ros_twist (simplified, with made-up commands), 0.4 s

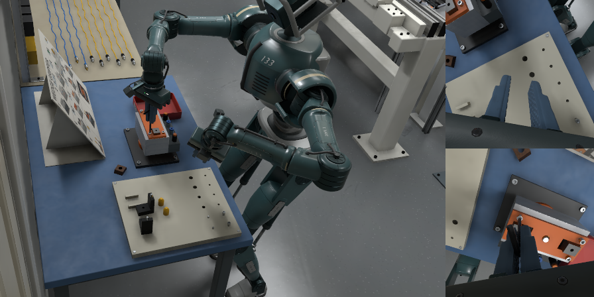R 472 18 158, 0 0 -100, 57 -82 0, 5. L 369 220 156, 0 -48 -88, -77 56 -31, 24. Base. Camera 821 1250 1155, -34 -68 -65, -93 34 13

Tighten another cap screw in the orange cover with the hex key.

right_twist: {linear: {x: -0.001, y: 0.000, z: -0.024}, angular: {x: 0.01, y: -0.01, z: -0.48}}
right_gripper: {position: 0.000}
left_twist: {linear: {x: 0.000, y: 0.000, z: 0.000}, angular: {x: 0.00, y: 0.00, z: 0.00}}
left_gripper: {position: 0.024}
cmd_vel: {linear: {x: 0.000, y: 0.000}, angular: {z: 0.000}}
